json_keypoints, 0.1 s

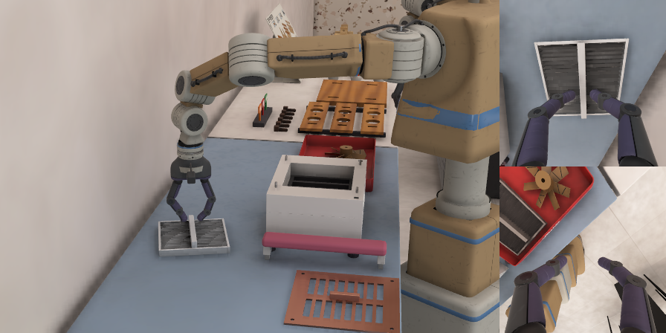R 359 -287 955, 0 0 -100, -17 -99 0, 48, tips 0 -33 146, 0 32 146. L 421 493 842, 0 0 -100, 62 79 0, 22, tips 0 20 146, 0 -19 146. Base. Camera -841 1582 1576, 66 -67 -35, -71 -70 0
{"right": {"points": [359.5, -287.7, 1075.2, 365.1, -253.8, 955.3, 353.6, -321.1, 955.2], "thumb": [0.0, -32.9, 145.9], "index": [0.0, 32.0, 146.3]}, "left": {"points": [421.5, 493.0, 961.9, 434.4, 509.0, 841.8, 408.5, 476.1, 842.0], "thumb": [0.0, 19.5, 145.8], "index": [0.0, -19.0, 146.1]}, "base": [0.0, 0.0, 0.000]}

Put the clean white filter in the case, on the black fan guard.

{"right": {"points": [359.4, -287.5, 1075.3, 365.1, -253.5, 955.3, 353.5, -321.2, 955.3], "thumb": [0.0, -33.8, 146.0], "index": [0.0, 32.8, 146.3]}, "left": {"points": [421.2, 493.8, 960.5, 434.2, 510.0, 840.4, 408.0, 476.7, 840.6], "index": [0.0, -19.1, 146.0]}}
